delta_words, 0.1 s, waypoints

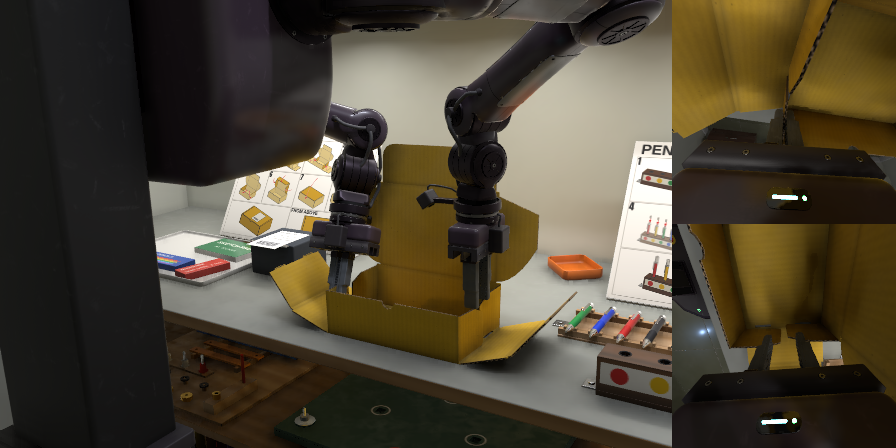R 200 383 1015, 1 100 1, 56 -1 83, 33. L -17 408 1113, -19 92 -33, 87 0 -49, 3. Base. Camera 1264, -1 25 97, 100 5 0

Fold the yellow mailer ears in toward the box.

R down 8 away 1 tipaway 0 open 1 L left 3 down 3 tipaway 0 open 29 B500500500
